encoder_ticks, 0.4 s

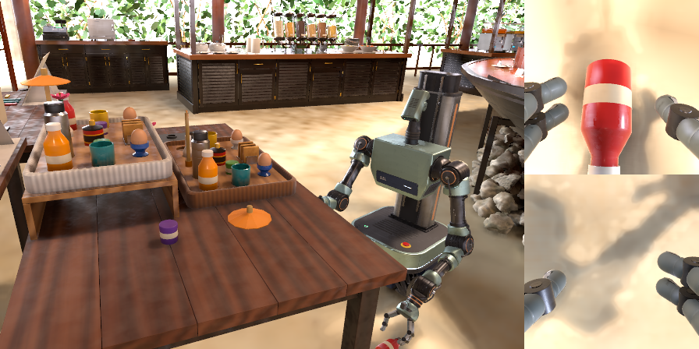R joints 30 1 82 0 -110 46, 564 -247 236, 2 -1 -100, 69 -73 2, 72, tips 0 -45 145, 12 44 147, -12 44 147. L joints -5 16 84 24 -35 79, 544 333 89, 71 -6 -71, -8 -100 0, 69, tips 0 44 146, 12 -43 146, -12 -43 147. Torso joints 100. Base. Camera 1755 925 1259, -60 -71 -37, -77 63 3
2384,2058,2976,2048,796,2573,72,0,-45,145,12,44,147,-12,44,147,1993,2235,3006,2326,1653,2946,69,0,44,146,12,-43,146,-12,-43,147,100,0,0,2048

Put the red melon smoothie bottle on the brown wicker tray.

2384,2058,2976,2048,796,2573,72,0,-45,145,12,44,147,-12,44,147,2002,2229,2974,2337,1673,2925,70,0,44,146,12,-42,146,-12,-43,146,100,0,0,2048
